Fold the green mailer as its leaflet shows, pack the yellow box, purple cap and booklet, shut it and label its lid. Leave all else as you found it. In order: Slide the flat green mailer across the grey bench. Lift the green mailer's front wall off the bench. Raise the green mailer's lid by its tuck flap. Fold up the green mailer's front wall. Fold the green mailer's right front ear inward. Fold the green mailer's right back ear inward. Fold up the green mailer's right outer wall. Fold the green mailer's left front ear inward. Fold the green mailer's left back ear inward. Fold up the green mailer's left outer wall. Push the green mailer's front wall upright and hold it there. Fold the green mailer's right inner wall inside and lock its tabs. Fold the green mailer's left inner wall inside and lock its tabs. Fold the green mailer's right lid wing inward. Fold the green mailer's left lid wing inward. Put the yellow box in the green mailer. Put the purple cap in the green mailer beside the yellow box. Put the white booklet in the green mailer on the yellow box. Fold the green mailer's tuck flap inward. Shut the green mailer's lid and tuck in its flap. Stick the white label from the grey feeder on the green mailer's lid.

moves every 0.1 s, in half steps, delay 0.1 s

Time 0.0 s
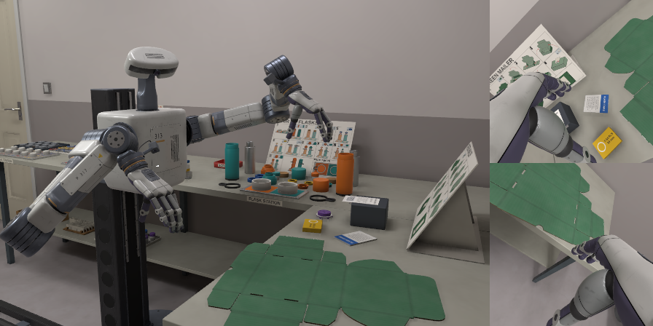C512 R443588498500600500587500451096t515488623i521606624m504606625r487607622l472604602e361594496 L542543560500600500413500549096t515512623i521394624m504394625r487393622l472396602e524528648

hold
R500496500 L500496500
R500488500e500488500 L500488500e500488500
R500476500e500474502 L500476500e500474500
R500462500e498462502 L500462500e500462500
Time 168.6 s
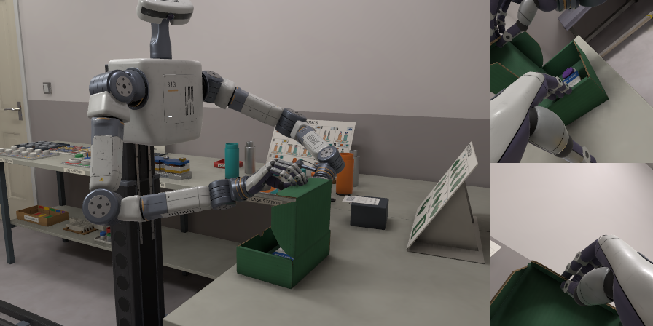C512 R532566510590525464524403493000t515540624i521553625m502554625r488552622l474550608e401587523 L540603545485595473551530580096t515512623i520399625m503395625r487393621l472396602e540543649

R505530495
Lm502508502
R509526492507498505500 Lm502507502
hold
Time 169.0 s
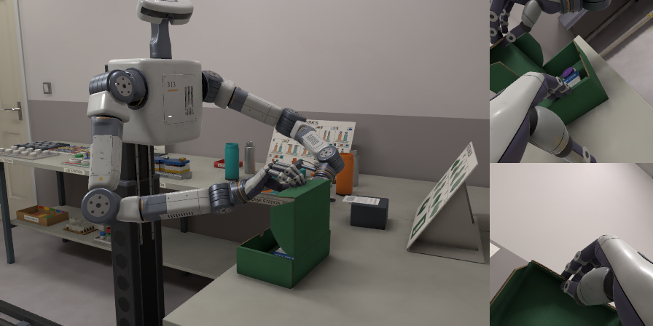C512 R531567510590523463522403493000t515541624i522553625m502555625r487553622l473551608e401586521 L540603545485595474551530580096t515512623i520398625m503395625r487393621l472396602e540543649

Li501510502
R509524494t504532484i498483492m502489495r501493497 Lm502507501
R507514495511500514500t501513495i499493497m501496498r501497499
R507500496515502524500t500499500i501501500m500501500r500501500l500501500
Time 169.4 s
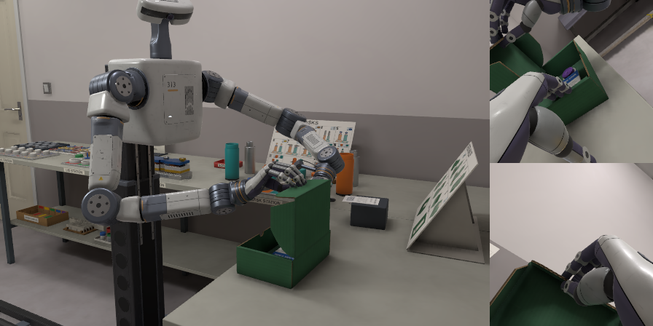C512 R531567510590523463522403493000t515541624i519554625m502555625r487553622l473551608e401586521 L540603545485595474551530580096t515512623i521398625m504394625r487393621l472396602e540543649

R507492495515504525500t501497500i502502500m500503500r500503500l500503500 Li501511503
R509488494515502524500t500495500i501504500m499505500r500505500l500505500
R511490492513502526500t500484499i501515500m499514500r499518501l499517501 Lm501507502
R514492489514504530500t500474500i501525499m501525500r499531499l499526501 Li500511502
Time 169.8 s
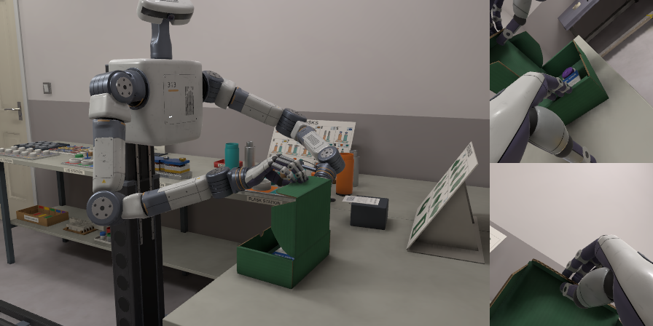C512 R532564510584540465537409484007t515537624i521558625m502559625r487557622l473555608e402589528 L540603545485595474551531580096t515512623i521398625m505394625r487393621l472396602e540543649

R518492488515504536500t500467500i500537498m501528501r501532499l499534500 Lm501507502
R520492490518504537500t500469500i500546493m502527500r501530499l500528497
R520494488518504537500t500479500i499521499m502520500r501516499l500521495
R518498488518504537500i499505501r500509500l501510496 Lm500507502
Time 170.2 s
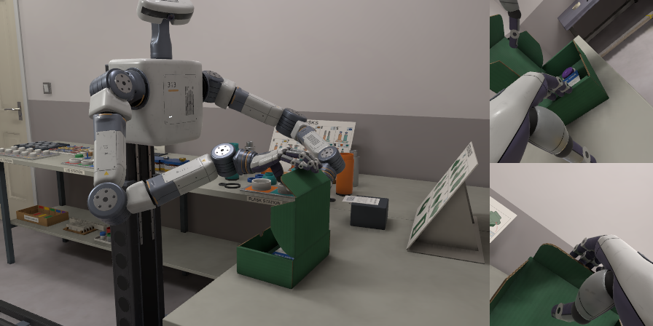C512 R534563508570563468558423474082t515501625i522604623m503591626r487595622l471592608e409581511 L540603545485595474551530580096t515512623i522398625m505394625r487393621l472396602e540543650

R518500488518504537500i499492504
R518502488517502535500
R518504490517502535500i500497501 Li499511502
R516512491519504535500 Lm500507501
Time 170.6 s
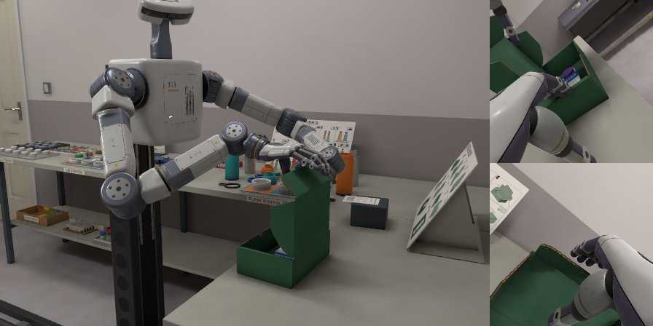C512 R537563507551583475574444464091t515494625i521600626m504599626r487600622l472599605e420573504 L540603545485595474551530580096t515512623i521398625m505394625r487393621l472396602e540543650

R513522493519506535500
R507530496517506535500 Li499511503m500507501
R500534500517504533500e536480499
R476526515516502529500e516488497
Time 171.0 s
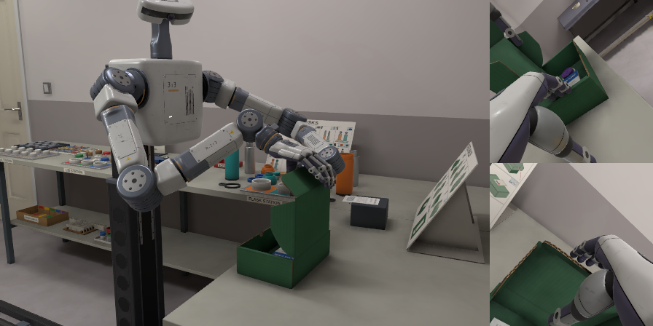C512 R537568507527595485584469456090t515494625i521599626m504599626r487600622l472599605e431568503 L540603545485595474551530580096t515512623i521398625m504393625r487393621l472396602e540543649

R449516531513502526500e499498496 Lm500507502
R436512539513502522500e488498490 Li500511502
R435518542513500522500e484500491
R438526539513500522500
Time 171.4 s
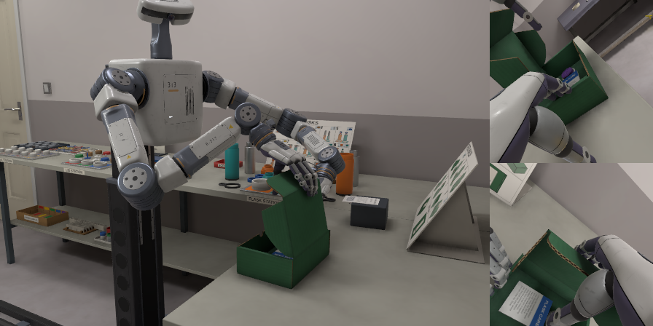C512 R526571514510599495587489452091t515494625i521601625m504600626r487600622l472599605e432566501 L540603545484595474552530580096t515512623i520398625m504393625r487393621l472396602e540543650

R442534536511500522500i500498500
R449542531507500515500i500497500m500498500
R458544525505500507500
R471536518503500504500i500496501m500497500
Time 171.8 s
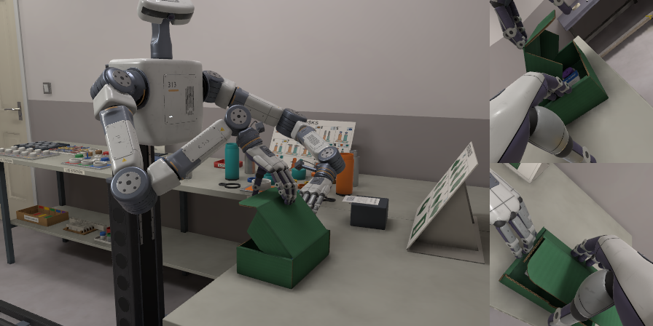C512 R513578522498600501588502452092t515494625i521601625m504601625r487600622l472599605e427569502 L540603545484595474552531580096t515512623i521398625m504393625r487393621l472396602e540543650

R485524509
R496512503i500496501m500497500
Rm500497500
R502504498
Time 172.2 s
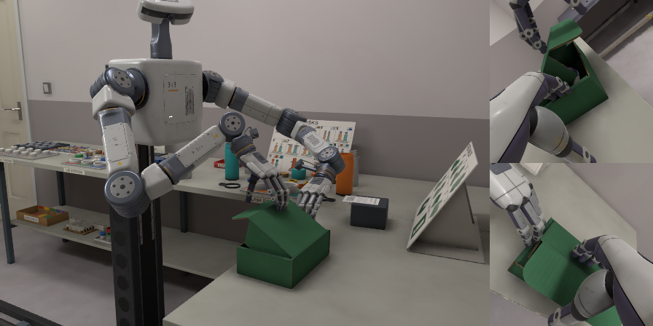C512 R510582524498600501588503452091t515494625i521600625m504600625r487600622l472599605e423572503 L540603545484595474551531580096t515512623i521398625m504393625r487393621l472396602e540543650

hold
Rt500504500i500493501m500494500r500496500l500496502
R504502497t500511500i500487500m500487500r500489500l500490504
R505502497500500500500t500511500r500489500l500490504
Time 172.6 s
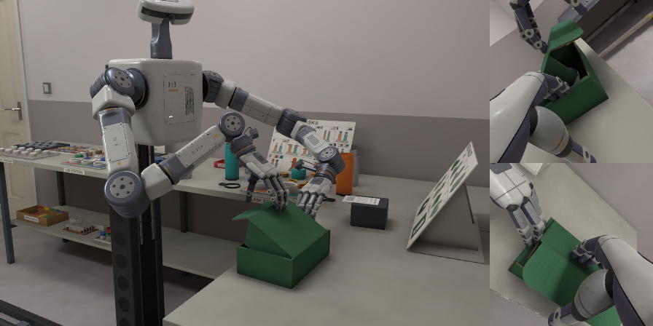C512 R510582524498600501588503452086t515496625i521597625m504597625r487598622l472598606e423572503 L540603545484595474551531580096t515512623i521398625m504393625r487393621l472396602e540543650

R509500496500500498500t500510500i500489500m500488500r500489500l500490502
R513500495497498496500t500510499i500488500m500488500r500488500l500486501
R515500495497498495500t500510500i500487500m500488500r500488500l500488500
R517500493496500493500t500510500i500489500m500489500r500489500l500496500 Lm500508501
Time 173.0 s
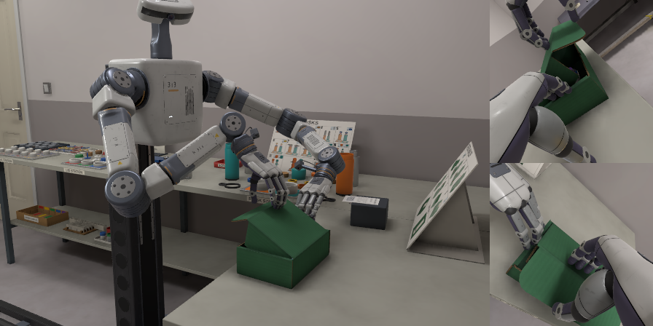C512 R511581523500600500588500453057t515510624i521582625m504583625r487583622l472581610e423572503 L540603545484595474551531580096t515512623i521398625m504393625r487393621l472396602e540543650

R515502491496500489500t500504500i500499500m500499500r500494500l500498500
R513506491493500483500t500504500i500499500m500501500
R507512495487500478500
R504514497484500471500t500506499i500495499m500496499r500499500l500498500
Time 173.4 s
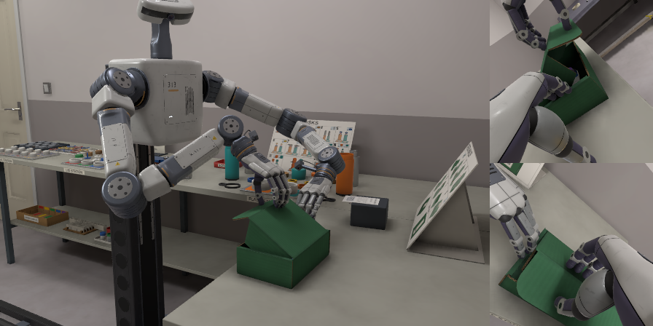C512 R514582522510599495588489453047t515516625i521576625m504579625r487575622l472577609e421572503 L540603545484595474551531580096t515512623i521398625m504394625r487393621l472396602e540543649

R504516497483500467500r500495500l500495500
R504516497483500467500t501507499i500496500m500496500 Li501511503m500508502
R505516495481500467500i500496500m500497500r500495500l501495500
R507516495481500467500t501506499e447512511
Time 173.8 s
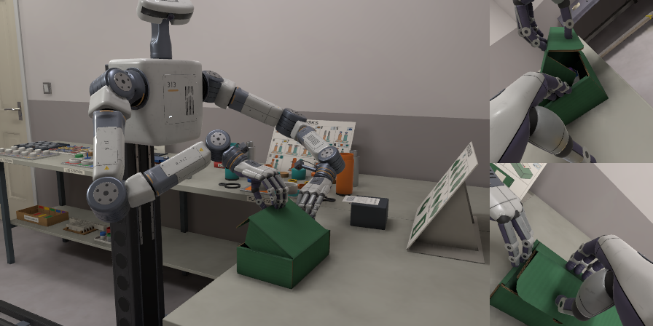C512 R515584521532593483582464456040t515518624i521572625m504574625r487571622l472573609e410576505 L540603545484595474551531580096t515512623i521398625m504393625r487393621l472396602e540543649

R509516494484500473500i500497500m500498500r500498500l500497500e459508508
R513518491490498480500t501507499i500497500m500498500r500498500e473508509 Li501510502
R522516485502500500500e506502501
R529514480512502520500i500497500m500498500r500498500l500499500e538490488 Li501509502
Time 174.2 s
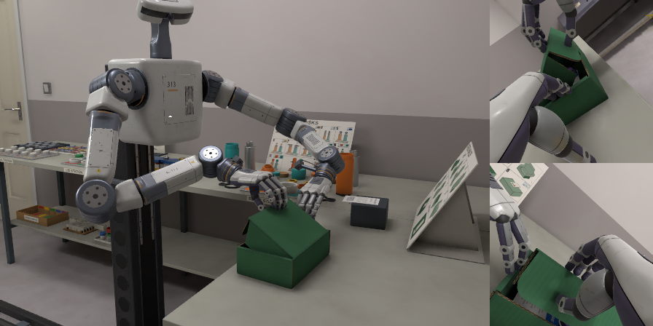C512 R516586521547584475575446461037t514519624i521570625m504572625r487568622l472570609e402578507 L540603545485595474551530580096t515512623i521398625m504394625r487393621l472396602e540543649

R533510479516502527500
R529512482513500526500
R522512485510500520500 Li501510502
R514510489507500515500t501506500i500499500m500501500
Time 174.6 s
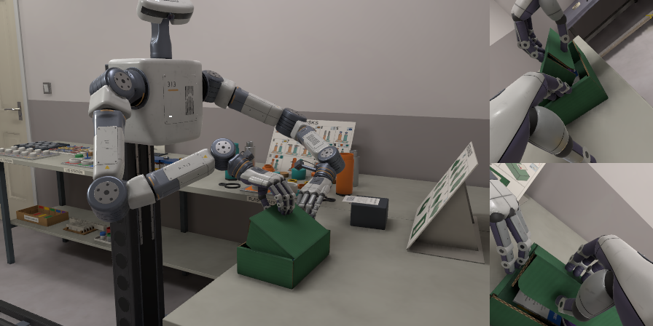C512 R520587518532593483582464456037t515518624i521570625m504570625r487567622l472569609e410576504 L540603545485595474551530580096t515512623i521398625m504393625r487393621l472396602e540543649

R511508492t500505500i500501500 Lm501508501
R509508494503500504500t500504500
hold
Rt501504500r500501500
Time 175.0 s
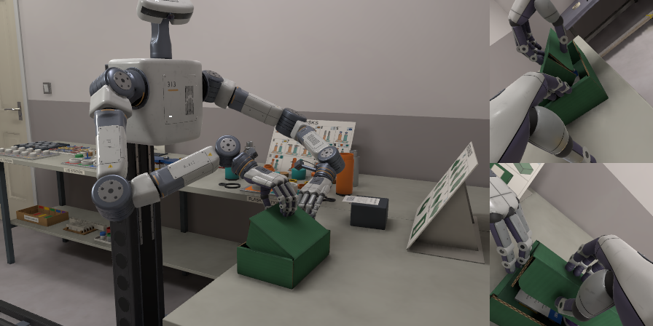C512 R521587518528595485584468456040t514516624i521571625m504571625r487566622l472569609e414575504 L540603545485595474551530580096t515512623i521398625m504393625r487393621l472396602e540543649

Rt501503500
R505508495t500501500r500501500
R505512495t500499500i500501500m500501500l500501500
R505518493t500499500i500502500m500502500r500501500l500502500
R503522495
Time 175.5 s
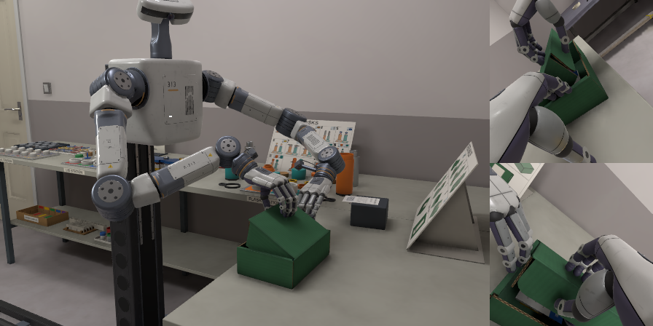C512 R521588518528595485584469456044t514513624i521571625m504572625r487567622l472569609e414575504 L540603545485595474551530580096t515512623i521398625m504393625r487393621l472396602e540543649

R498524498498500498500
R492526502497500496500
R489522504502500502500t501507500i500499500l500499500
R487516505509500513500t501513499i500496500m500498500r500498499
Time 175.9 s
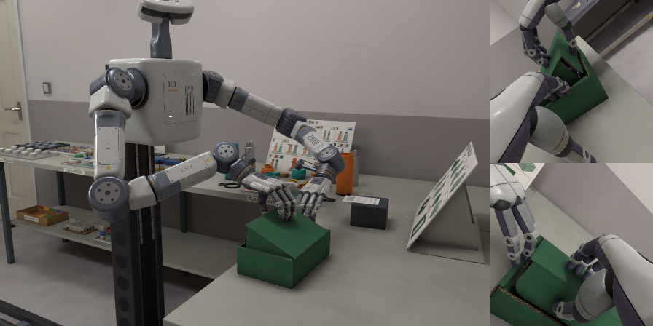C512 R520592519529594484583467456050t515509625i521574625m504575625r487569622l472571609e411576505 L540603545485595474551531580096t515512623i521398625m504394625r487393621l472396602e540543649

R485510505513502524500
R483506505516502529500i500495499r500498499
R480506510514500528500
R478510511511498522500t500505499i500497499m500498499r500507500l500508500e515492491
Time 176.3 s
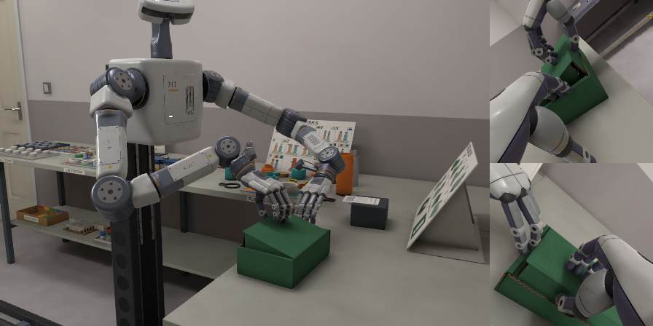C512 R516592521515599492587483453037t516521624i521573625m504574625r487568621l472570609e413575504 L540603545484595473551531580096t515512623i521398625m505393625r487393621l472396602e540543650

R484514509507500513500t499497501i500504500m500502500r500508501 Lm500509502
R489522506504500507500
R495528503503500504500i500504501r500503500 Lm499509502
R498530500t500498500
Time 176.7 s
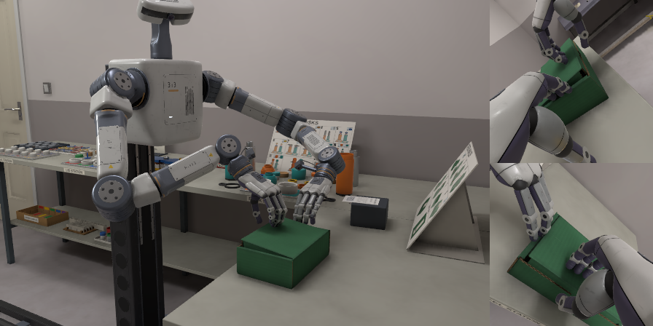C512 R511595523507600496588492454041t515520624i521576625m504576625r487575622l472578610e414575504 L540603545484595474551531580096t515512623i521398625m504393625r487393621l472396602e540543649

R500526498i500501500 Li500511502
R502522498
R504516497i500498499
R504514497i500498500
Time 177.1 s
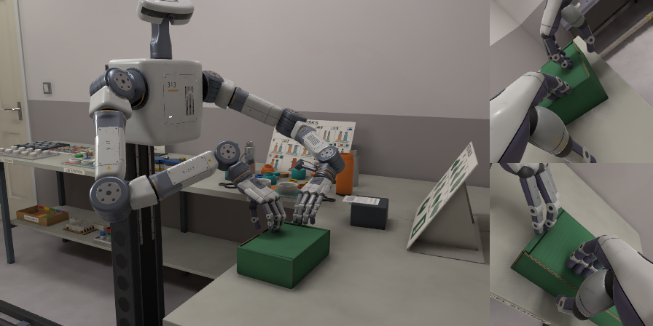C512 R511599523507600496588492453042t515519624i521577625m504575625r487576621l472578610e412576505 L540603545484595474551531580096t515512623i521398625m504394625r487393621l472396602e540543649

hold
R502514498
Rm500501501
Ri500498500
hold
Le495512495
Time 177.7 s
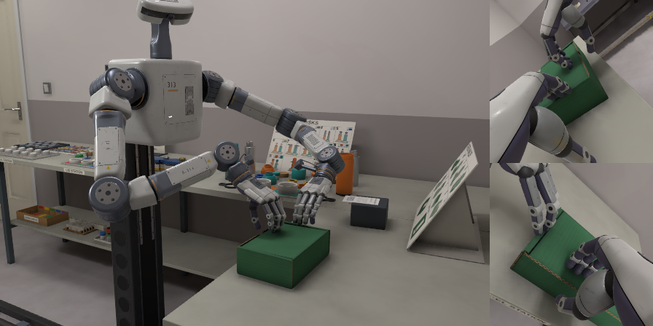C512 R511599523508600496588491453042t515519624i521576625m504575625r487576621l472578610e411576505 L540603545485595474551530580096t515512623i521398625m504394625r487393621l472396602e540543649

Ri500497501m500502502 Lm500508502e485530497
Le477544496
Le475548495
Le472548493
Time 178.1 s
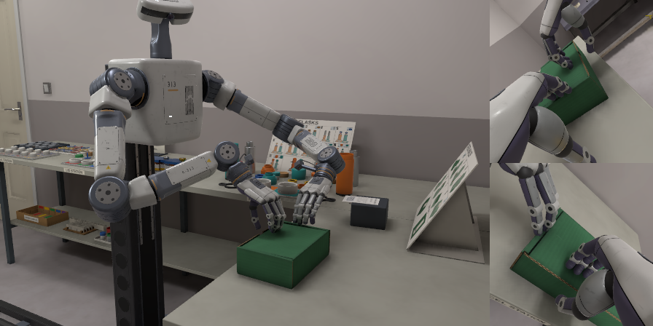C512 R511599523508600496588491453041t515519624i521576626m504574625r487576621l472578610e411576505 L540603545485595474551531580096t515512623i521398625m504394625r487393621l472395602e537548650

Lm501508501e469548490
Le467548486
Ri500497499m500503501 Le464548483
Le461546479
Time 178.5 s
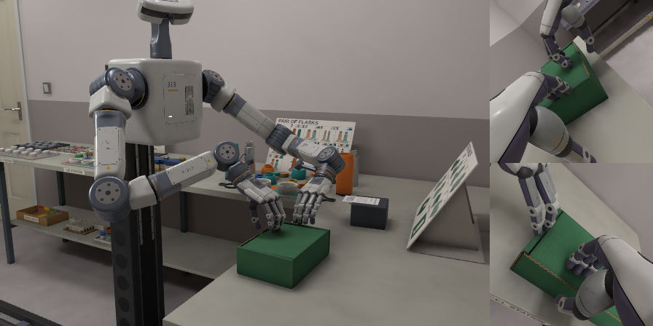C512 R511599523508600496588491453041t515519624i521576626m504574626r487576621l472578610e411576505 L540603545484595473551531580096t515512623i521398625m504394625r487393621l472395602e531559649

Le460546475
Rm500504501 Li500511503e458544474
Le457542470
Le454538464
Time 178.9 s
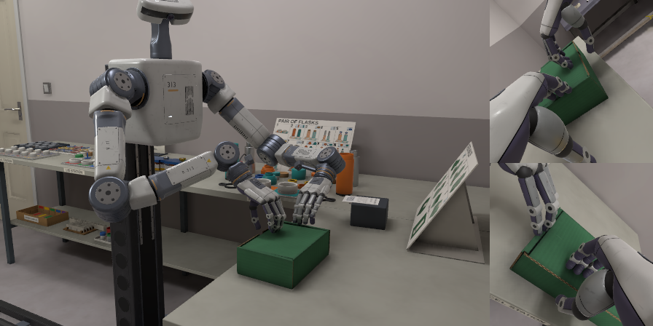C512 R511599523508600496588491453041t515519624i521575625m504575625r487576621l472578610e411576505 L540603545484595473551531580096t515512623i521398625m504393625r487393621l472395602e522568645

Rm500504501 L500526502t500497501i500511503m501506501r500504500l500502501e456534462
L500512498t500488502i500515501m500502501r500512500l500509505e472520471
L497490496t500489501i500512500m500501500r500512500e493504485
L496460499509494496500t500487500r500512500
